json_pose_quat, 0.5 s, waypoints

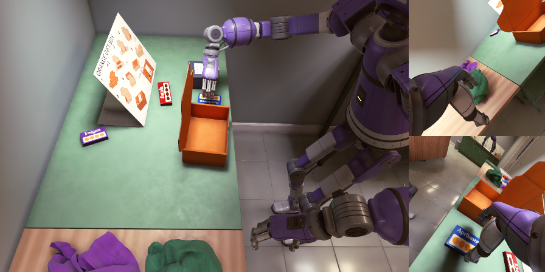R 521 -273 883, 0 0 -100, 21 98 0, 80, tips 15 -1 124, 21 94 126, 4 94 125, -12 94 122. L 470 454 1009, 9 11 -99, -94 35 -5, 76, tips 15 -1 124, 21 -92 125, 4 -93 125, -12 -93 122. Base. Camera 729 719 1773, -12 -63 -77, -99 12 6
{"right": {"position": [0.521, -0.273, 0.883], "rotation": [0.001, -0.107, -0.994, -0.002], "gripper": 0.080, "thumb": [0.015, -0.001, 0.124], "index": [0.021, 0.094, 0.126], "middle": [0.004, 0.094, 0.125], "ring": [-0.012, 0.094, 0.122]}, "left": {"position": [0.470, 0.454, 1.009], "rotation": [0.072, -0.570, 0.819, 0.020], "gripper": 0.076, "thumb": [0.015, -0.001, 0.124], "index": [0.021, -0.092, 0.125], "middle": [0.004, -0.093, 0.125], "ring": [-0.012, -0.093, 0.122]}, "base": [0.000, 0.000, 0.000]}

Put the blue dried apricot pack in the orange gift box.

{"right": {"position": [0.522, -0.274, 0.816], "rotation": [0.000, -0.112, -0.994, -0.001], "thumb": [0.015, 0.000, 0.124]}, "left": {"thumb": [0.015, -0.002, 0.124], "middle": [0.004, -0.092, 0.125]}}
